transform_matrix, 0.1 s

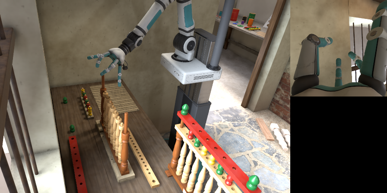R 639 162 468, 80 32 -51, 21 65 73, 62, tips 0 -39 146, 111 -36 131, 23 32 147, -23 32 146, -113 -37 129. Base. Camera 890 1251 1004, -36 -77 -52, -92 38 7
matrix: -0.568 0.206 0.797 0.639 0.689 0.649 0.323 0.162 -0.451 0.733 -0.510 0.468; gripper: 0.062; thumb: 0.000 -0.039 0.146; index: 0.111 -0.036 0.131; middle: 0.023 0.032 0.147; ring: -0.023 0.032 0.146; little: -0.113 -0.037 0.129
base: 0.000 0.000 0.000

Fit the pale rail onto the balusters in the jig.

matrix: -0.597 0.334 0.729 0.611 0.732 0.599 0.325 0.196 -0.328 0.728 -0.602 0.436; index: 0.113 -0.037 0.129; ring: -0.023 0.031 0.146
